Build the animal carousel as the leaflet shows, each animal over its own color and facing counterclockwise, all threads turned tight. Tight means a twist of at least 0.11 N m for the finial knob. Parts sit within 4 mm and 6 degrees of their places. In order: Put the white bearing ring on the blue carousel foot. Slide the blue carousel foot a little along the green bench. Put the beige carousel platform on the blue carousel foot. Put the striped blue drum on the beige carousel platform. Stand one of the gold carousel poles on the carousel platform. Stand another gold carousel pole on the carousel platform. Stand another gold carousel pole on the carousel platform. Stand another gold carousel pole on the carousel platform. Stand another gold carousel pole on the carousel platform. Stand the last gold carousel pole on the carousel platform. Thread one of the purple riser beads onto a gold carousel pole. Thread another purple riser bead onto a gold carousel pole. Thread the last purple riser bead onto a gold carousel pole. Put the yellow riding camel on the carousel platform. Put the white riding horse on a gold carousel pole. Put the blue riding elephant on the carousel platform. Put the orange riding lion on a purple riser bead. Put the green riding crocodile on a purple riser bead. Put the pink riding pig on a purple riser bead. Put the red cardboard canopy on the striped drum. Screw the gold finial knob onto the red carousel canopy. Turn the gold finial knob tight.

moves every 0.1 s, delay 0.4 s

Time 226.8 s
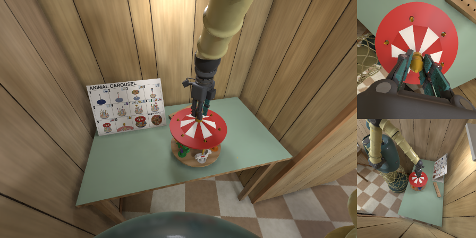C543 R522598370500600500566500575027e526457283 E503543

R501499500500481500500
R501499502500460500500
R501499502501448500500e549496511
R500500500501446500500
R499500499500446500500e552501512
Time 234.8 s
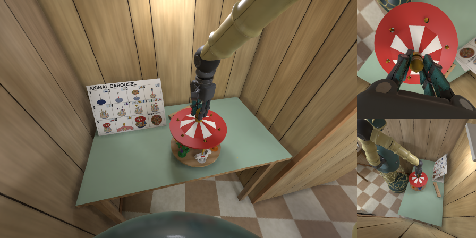C543 R522599370500600500435500576027e567459294 E503543

R500499502500552499500
R500499503500554499500e448499488
R500499503500555499500
R500499503500554500500
R500499503500537499500e464504494
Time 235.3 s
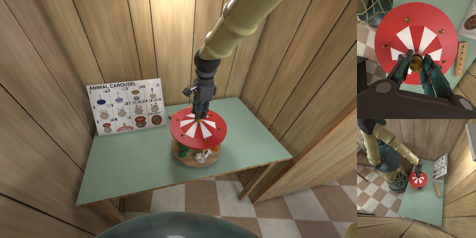C543 R522599370499600500488500599027e553457290 E503543

R500499503500514499500
R500499503500503500500
hold
R499500500
hold
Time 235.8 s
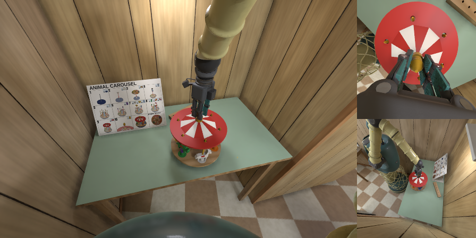C543 R522599370500600500565500576027e529457284 E503543

hold
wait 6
R500500500500500500514
hold
hold
hold
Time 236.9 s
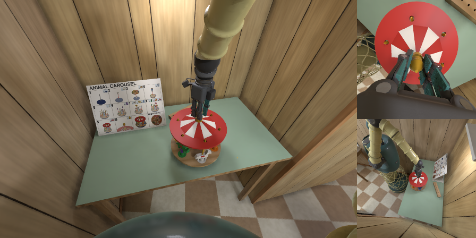C543 R522599370500600500566500575027e528457283 E503543

R500499500500490500500
R500499502500469500500
R500500502500452500500e546497511
R501500501500446500500
R500500500500446500500
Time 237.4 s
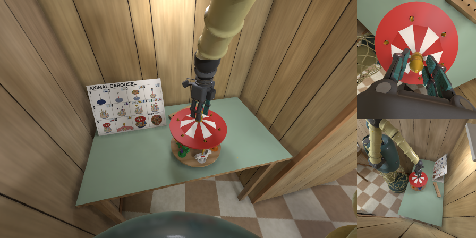C543 R522599370500600500566500575041e528457283 E503543

R499499500501446500500e551503513
R499500500501446500500
R500500500500447500500e551510514
R500500500500447500500
R500500500500446500500
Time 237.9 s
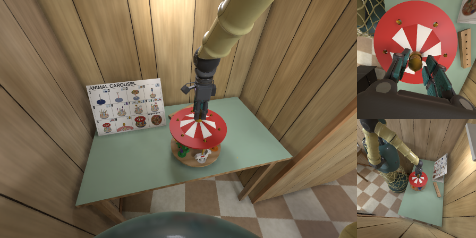C543 R522598370500600500490500600041e549456289 E503543

R500500499500446500500e547518516
R500500500500447500500
R500501500500447500500e545523517
R499501500500447500500
R499500500500447500500e539526516
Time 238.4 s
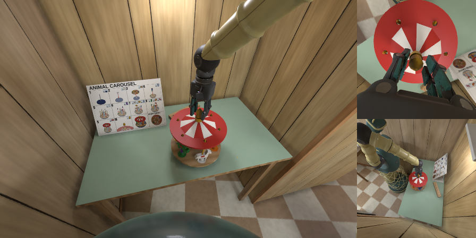C543 R522598371500600500410500544041e576462297 E503543

R499500500501447500500
R500500500501446500500e534528514
R500500499500446500500
R500500500500446500500e528529514
R499501500500446500500
